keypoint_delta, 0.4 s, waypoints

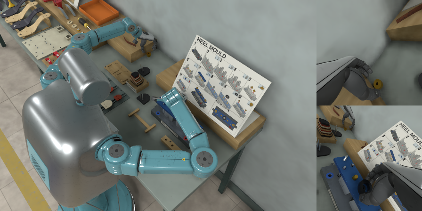R 92 1048 827, 0 100 0, 48 0 88, 37, tips 14 17 124, 24 70 126, 6 70 125. L -64 1120 1345, 0 100 0, -90 0 -44, 50, tips 15 -14 125, 24 -79 126, 6 -79 126. Base. Camera 1176, 0 78 63, 100 1 0

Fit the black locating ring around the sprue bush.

R501507500507499515493499490t500512498i499494499m500493497 L500500500t500500500i500501500m500500500 B500500500
